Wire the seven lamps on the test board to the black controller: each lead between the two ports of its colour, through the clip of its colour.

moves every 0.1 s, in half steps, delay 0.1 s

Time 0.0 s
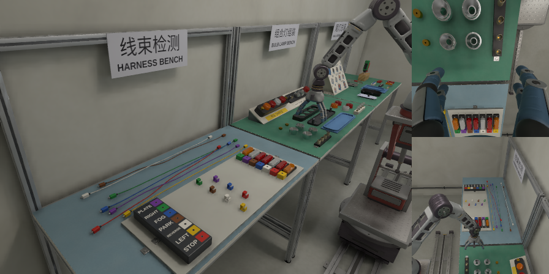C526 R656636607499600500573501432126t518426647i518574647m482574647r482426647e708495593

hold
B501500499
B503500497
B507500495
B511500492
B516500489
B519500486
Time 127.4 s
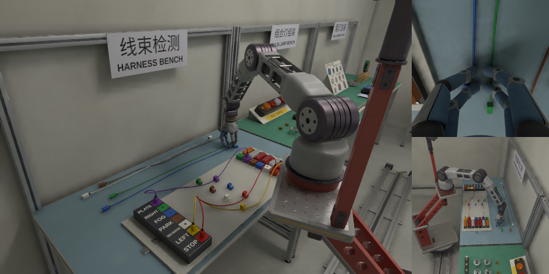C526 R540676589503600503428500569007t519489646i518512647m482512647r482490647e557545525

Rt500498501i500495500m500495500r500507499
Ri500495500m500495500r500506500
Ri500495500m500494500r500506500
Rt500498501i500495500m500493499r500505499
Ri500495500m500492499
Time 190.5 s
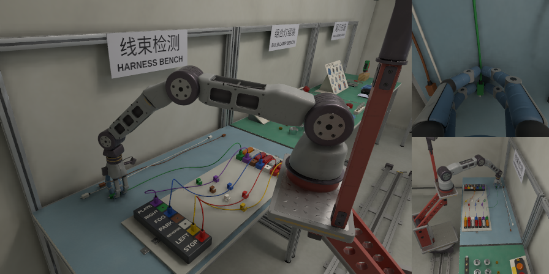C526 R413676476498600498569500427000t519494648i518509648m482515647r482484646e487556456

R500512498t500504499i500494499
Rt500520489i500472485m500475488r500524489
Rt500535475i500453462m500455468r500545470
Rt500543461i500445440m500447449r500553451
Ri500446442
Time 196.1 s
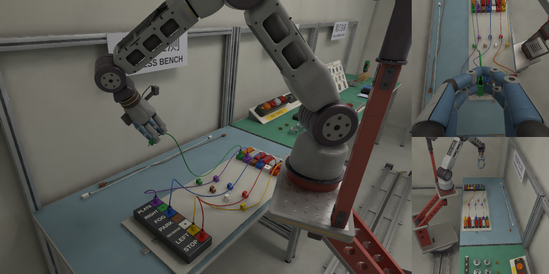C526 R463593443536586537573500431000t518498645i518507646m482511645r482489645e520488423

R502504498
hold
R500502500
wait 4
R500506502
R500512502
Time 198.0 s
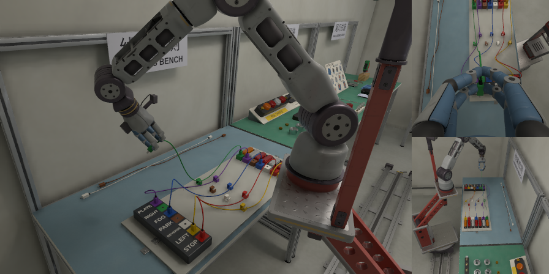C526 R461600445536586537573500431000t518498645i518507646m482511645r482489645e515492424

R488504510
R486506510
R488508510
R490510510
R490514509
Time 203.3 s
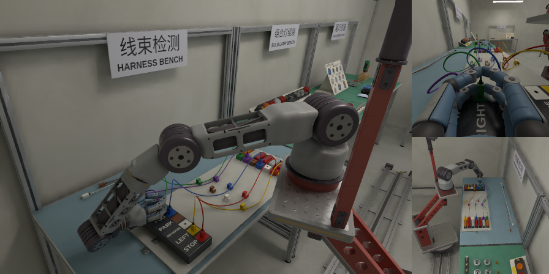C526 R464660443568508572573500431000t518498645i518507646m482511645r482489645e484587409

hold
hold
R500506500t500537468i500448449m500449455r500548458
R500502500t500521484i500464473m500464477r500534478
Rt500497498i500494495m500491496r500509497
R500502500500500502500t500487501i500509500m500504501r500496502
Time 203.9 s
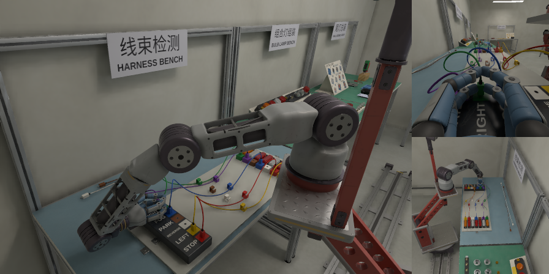C526 R464660443568508573573500431000t519497645i518506646m482512646r482489645e484587409

R495494495495500507500t500487502i500510501m500504501r500495502
R488482488488500512500t500491502i500506502m500501501r500498502
R479460482476504522500t500495501i500505501m500503501r500497501
R476444484468510531500i500503500m500502500r500498500
R486424502466518535500t500499500i500503500
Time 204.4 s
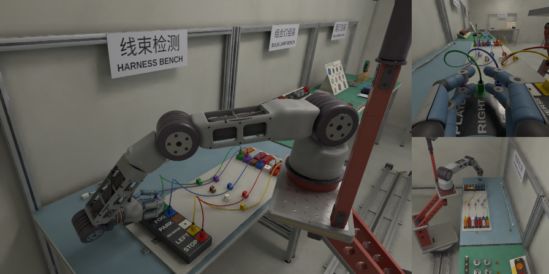C526 R460656441568524570572500430015t519483647i518514647m482516647r482484647e483577408

R497416520468526535500
R506412537470532535500
R511412544472536536500
R514416549474538534500
R515422555478540535500
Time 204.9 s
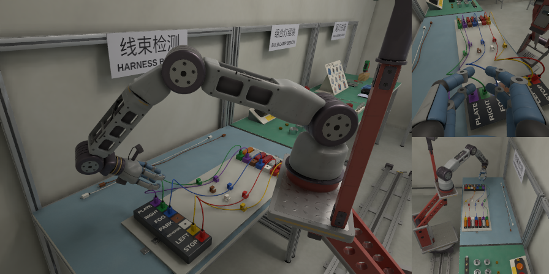C526 R461635447567562541552499415018t519483647i518517647m482517647r482483647e487536422

R518434564482542533500
R521444570485546530500
R523460577489548527500
R524470583492550525500
R527482590496550524500
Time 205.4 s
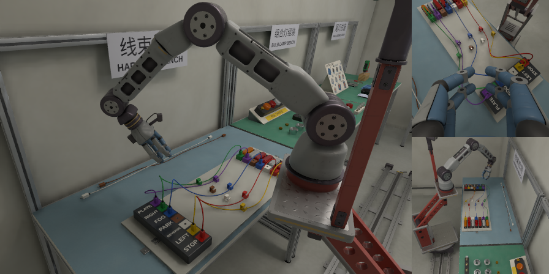C526 R466621464556583506516496401018t519483647i518517647m482517647r482483647e501511443

R529490594499552520500
R529498594499554518500
R530504596501554516500
R532506599504554515500
R530506598504554515500
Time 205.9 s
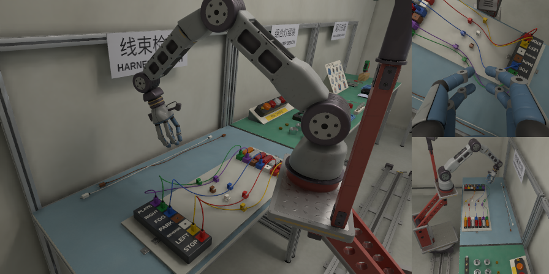C526 R473620488537591482469494405018t519483647i518517647m482517647r482483647e513504463

R530506596506554515500
R532506597508554514500
R532506597510554512500
R530506596510554512500
R531506594512554512500
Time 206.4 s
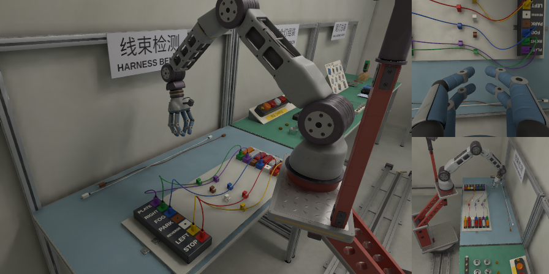C526 R480622513515596475429493430018t519483647i518517647m482517647r482483647e525502480

R530508596512554510500
R530508596513554508500
R530508598515554509500
R532512599515554507500
R532516601515554505500
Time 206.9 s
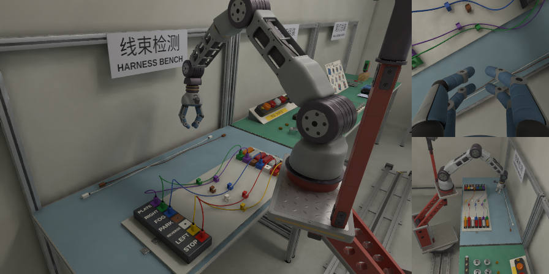C526 R488624538495598483405491471018t519483647i518517647m482517647r482483647e535503491

R531524605514554502500
R534528609514554500500
R535538616514554500500
R535546619512552498500
R535556619511550498500
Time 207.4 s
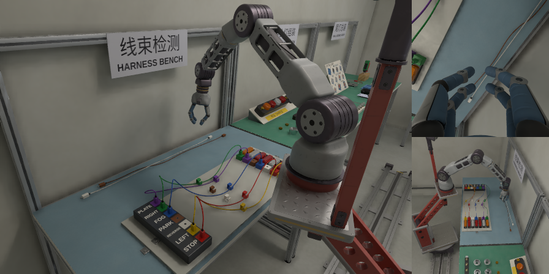C526 R496631567489599499402490517018t519483647i518517647m482517647r482483647e541511502

R535564617509546497500
R535570616506542499500
R532576613504538499500
R531576605504536499500
R527572594504532499500
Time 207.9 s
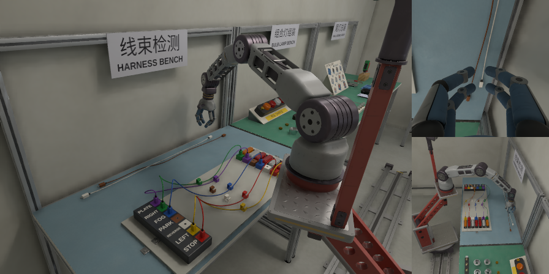C526 R505648597492599507416490553018t519483647i518517647m482517647r482483647e545536518

R521564570504524499500
R512556547502514498500
R507548528502508500500
R505546519502506500500
R502540511
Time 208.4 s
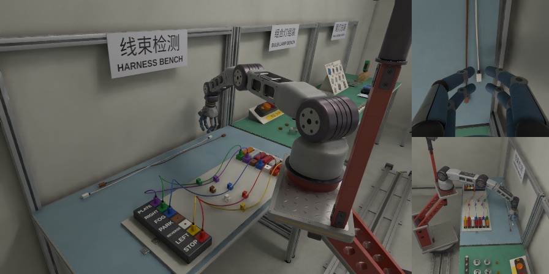C526 R510663612494599509426490566018t519483647i518517647m482517647r482483647e547565525

R499534504
R500520500
R498508500
hold
hold
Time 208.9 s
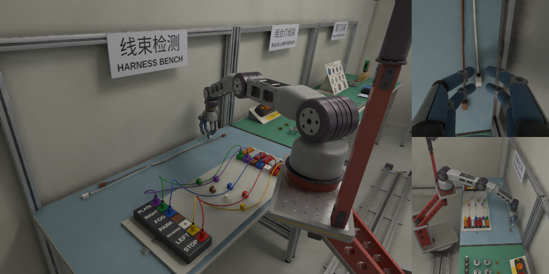C526 R510669612495599510426489567018t519483647i518517647m482517647r482483647e547573525

R500510500
R498520498
R499528496
R498526498
R500524500
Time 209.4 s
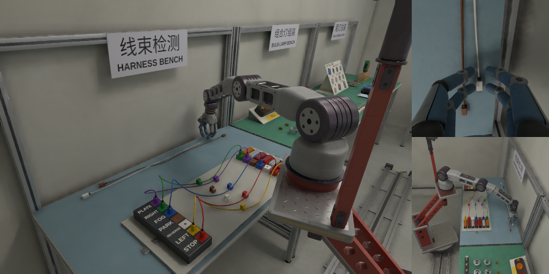C526 R509673612495599510426489567018t519483647i518517647m482517647r482483647e547576525

R500520500t500502500i500498500m500498500r500503500
R500514500t500506500i500495500m500495500r500506500
R500510500i500495500m500495500
Rt500505500i500495500m500495500r500506500
Rt500505500i500495500m500499500r500501499
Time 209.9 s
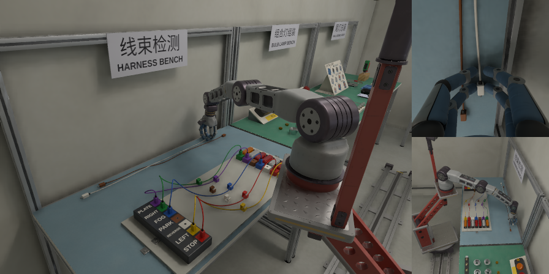C526 R509676612494599510426489567009t519488647i518512647m482514647r482486647e547581524

Rt500505500i500495500
Rt500505500i500495500
R500508500t500504500i500494500
Rt500504500i500494500
Rt500505500i500493499
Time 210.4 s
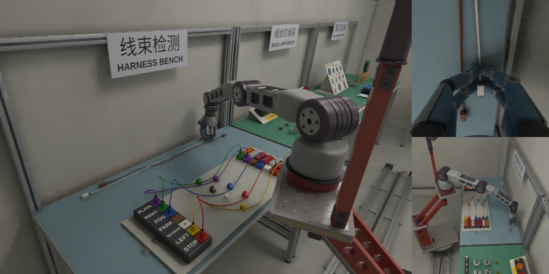C526 R509676612494599510426489566000t519493647i518507648m482515647r482486647e547582524

Rt500505500i500493499
Ri500496498
Rt500519490i500471483m500473487r500525488
Rt500534475i500452459m500453466r500545467
Rt500542461i500444436m500445445r500554447
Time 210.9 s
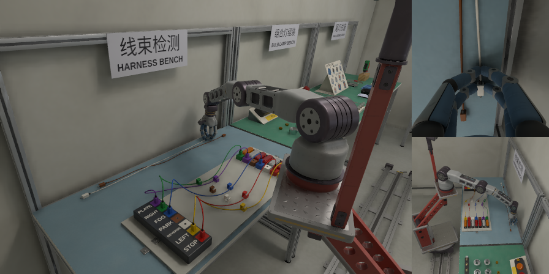C526 R509676612494599510426489566000t519496647i518506648m482512647r482488646e547582524

Rt500541463i500445438m500446447r500554448
Rt500540464m500447448
Rr500554449
R503494496i500444439
R503474496498500500500
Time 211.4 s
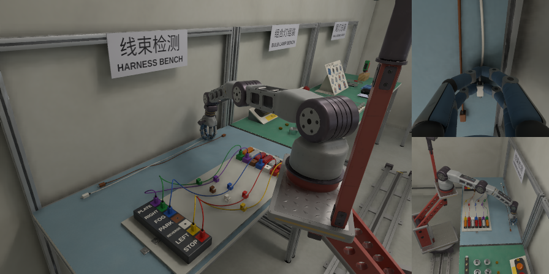C526 R509676612494599510426489567000t519498646i518506647m482510645r482488646e547582524

R512446490493500503500
R526424478486502508500
R550412458475500516500
R569412439462500522500
R585418427457498527500
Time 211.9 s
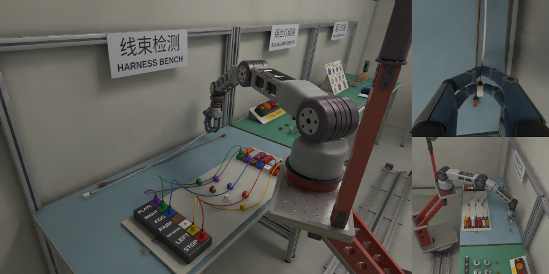C526 R516660605487599497427492568000t519498646i518506648m482510645r482488646e552561526

R590424422455498529500
R593436418457498527500
R596448415461498528500
R601462410465498527500
R605474406469498525500
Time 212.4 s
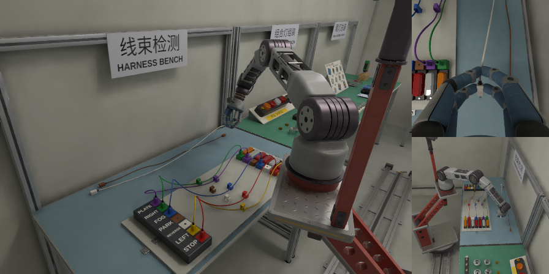C526 R539643584464586464427499568000t519498646i518506648m482510645r482488646e571541528

R604484404472498524500
R605488404472500524500
R605492404472500524500
R605492404474500524500
R604492404474500524500
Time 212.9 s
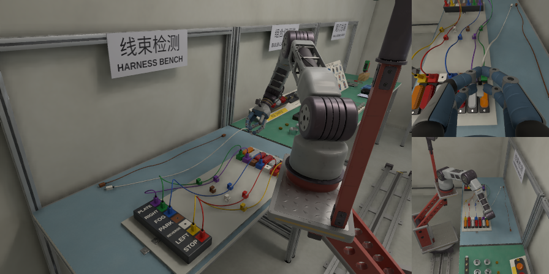C526 R566639559448566446427500569000t519498645i518507648m482510645r482488646e592532526

R604492402474500524500t499538466i500443438
R587510405469500527500
R562536409464498532500
R527562425464498534500
R495572446466498533500
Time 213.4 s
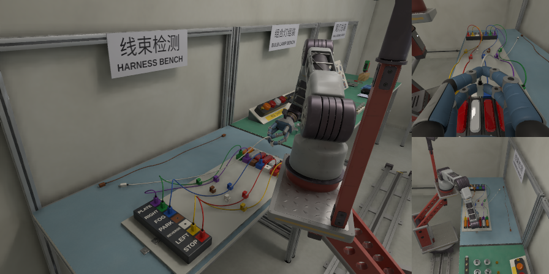C526 R586642534436535432427500569000t519499644i518507648m482510645r482488646e613539525

R479570466471500526500
R479556478479500519500
R486540485485500514500
R488534490490500510500
R493524493493500507500
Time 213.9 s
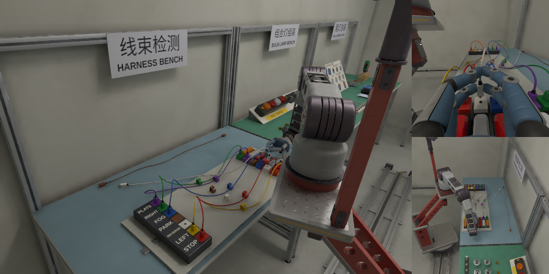C526 R582656527432508427427500569000t519499644i518507648m482510645r482488646e615566529

hold
hold
hold
R498500500
R500502500
R502506502
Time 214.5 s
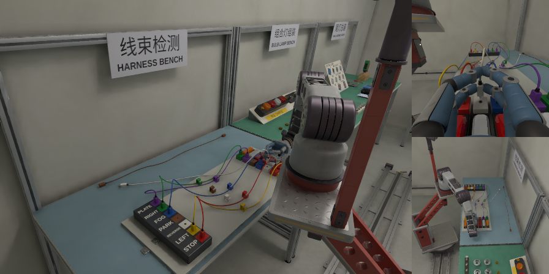C526 R582658526431505427427500569000t519499644i518507648m482510645r482488646e614571530

R503510505
R502512502
R498510498
R496510497
R498508498
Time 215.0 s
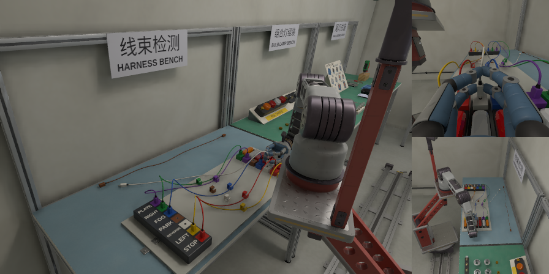C526 R582660527431505427427500569000t519499644i518507648m482510645r482488646e614574529

R500506500
R502506500
R502508502
R502510502
R502512500
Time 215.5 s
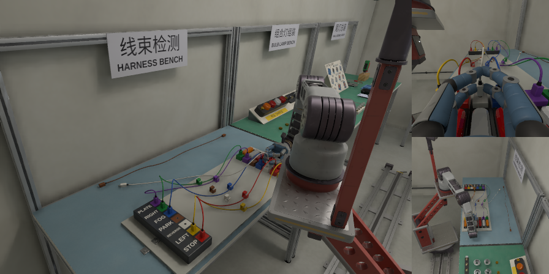C526 R582662527432505427427500569000t519499644i518507648m482510645r482488646e614575529

R500514500
R500514500
R500512500
hold
hold
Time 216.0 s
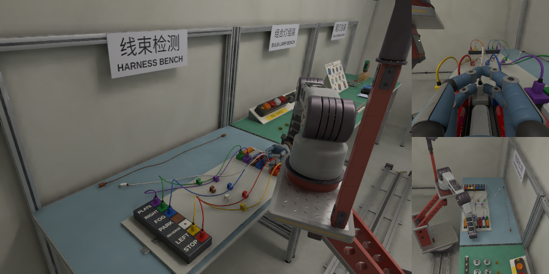C526 R582663527432504427427500569000t519499644i518507648m482510645r482488646e614578529

R500504500t500534471i500446445m500450455r500551455
R500500500t500517487i500464473m500466478r500535478
Rt500494499i500495494m500494497r500508497
R502500502502500498500t500486502i500509499m500505501r500497501
R507492507507500493500t500488502m500505501r500496501
R512480514512500488500t500494502i500507501m500502500r500499500
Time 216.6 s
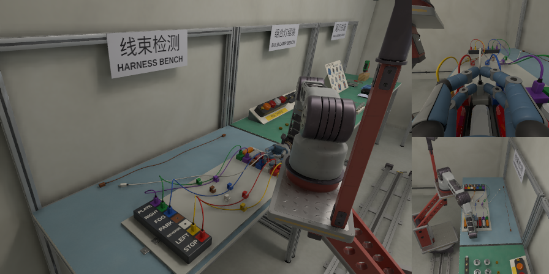C526 R582663527432506427427500569004t519489645i518509645m482514646r482486647e615577529

R517460521524498480500t500496501i500506501m500504500r500497500
R516442525531494471500m500502500r500498500
R499420518538486468500
R479410505538478468500
R462400496540474468500
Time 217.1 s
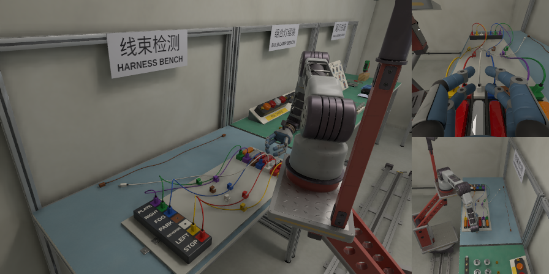C526 R584650532441538429423499564018t519483647i518517647m482517646r482483647e613551528

R457400491539472472500
R447404487541468476500
R440414486538466478500
R430428482538462482500
R420444480535458486500
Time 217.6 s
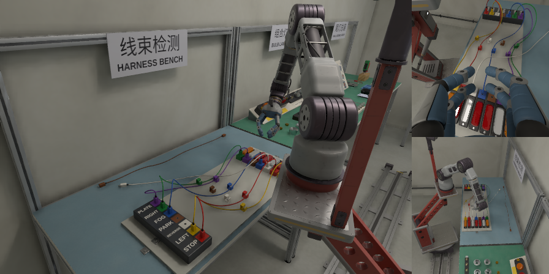C526 R572627529472573438409500541018t519483647i518517647m482517646r482483647e592509514

R411460477530454491500
R403472475527452494500
R397486474525450498500
R393496474522450500500
R391504473518448501500
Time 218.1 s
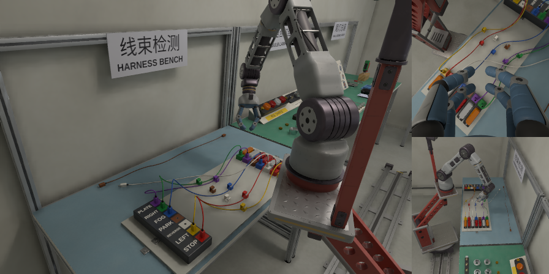C526 R548620523501589454400500499018t519483647i518517647m482517646r482483647e569492497

R389506471518448503500
R389508471517448507500
R391508471517448509500
R391508471517448509500
R391508471516448511500
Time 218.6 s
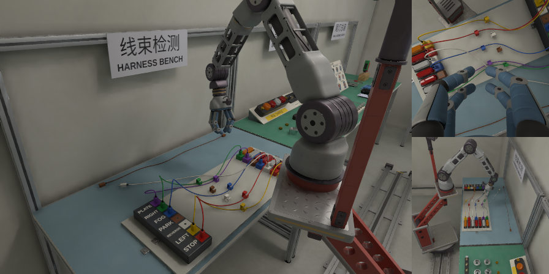C526 R520622516515595472411500453018t519483647i518517647m482517646r482483647e548490485

R391508471516448513500
R391510473514448515500
R389512471512448514500
R387516471510448514500
R381522470509448516500
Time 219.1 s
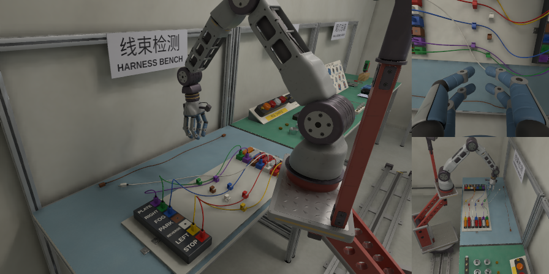C526 R491624509513599491442500418018t519483647i518517647m482517646r482483647e533492475

R379530471507448517500
R375538471506448515500
R375546471504450515500
R377558469502454512500
R383566472500460510500
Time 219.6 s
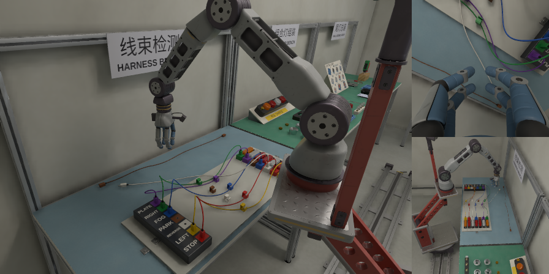C526 R459633502502600500485500401018t519483647i518517647m482517646r482483647e517502469

R385574472499464506500
R391576475499468506500
R398576477499470504500
R410572479499474504500
R430564484499480504500
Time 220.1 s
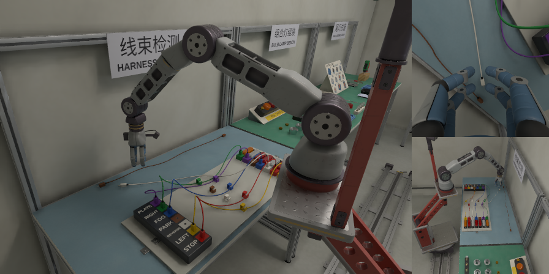C526 R431652495498600499516500401018t519483647i518517647m482517646r482483647e499526467

R453556490501488504500
R472548495502492502500
R484546497
R492540501500498502500
R498534500
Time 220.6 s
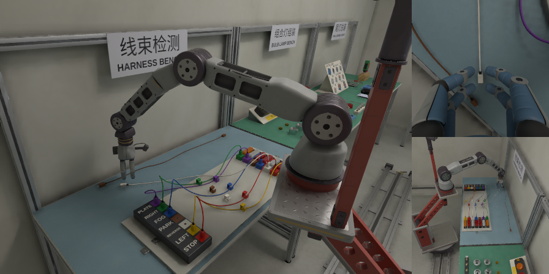C526 R421666492497600500525500403018t519483647i518517647m482517646r482483647e492544465

R500520500
hold
hold
hold
R502516500
R502530498
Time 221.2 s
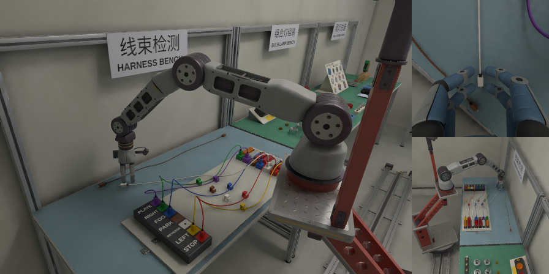C526 R421669492496600499525500403018t519483647i518517647m482517646r482483647e491547466

R502538498
R500530500t500502500i500498500m500499500r500502500
R500522500t500506500i500495500m500495500r500505500
R500512500i500495500r500505500
R500506500t500505500i500495500m500495500r500506500
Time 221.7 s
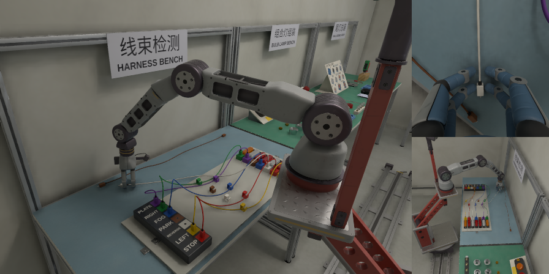C526 R421676492496600499525500403012t519487647i518515647m482515647r482485647e490553466

R500506500t500506500i500495500m500499500r500501500
Ri500495500
Rt499506500i500495500r500500499
Rt499505500i500495500
Rt500506500i500494500
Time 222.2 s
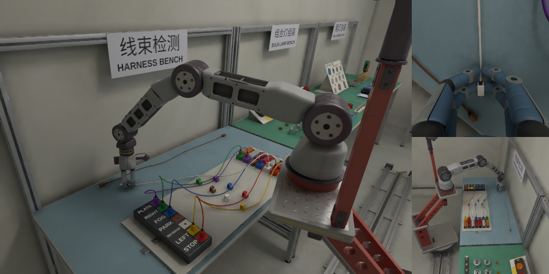C526 R421676492496600500525501403000t519493647i518509647m482514647r482486647e490553466

Rt500507499i500494499m500500499
Ri500492499
Rt500511494i500485493m500487495r500512495
Rt500528482i500462474m500463479r500536479
Rt499541466i500448449m500449457r500550457
